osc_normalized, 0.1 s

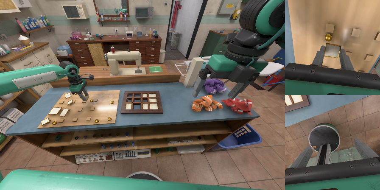R 385 -217 315, 0 0 -100, 0 -100 0, 110. L 575 428 73, 0 1 -100, -99 -13 0, 38. Base. Camera 137 6 531, 72 5 -69, 6 -100 0

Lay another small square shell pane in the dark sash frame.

[0.000, -0.002, -0.001, 0.000, 0.000, 0.000, -1.00, 0.022, -0.143, -0.004, 0.004, 0.000, -0.008, 0.38, 0.000, 0.000, 0.000]
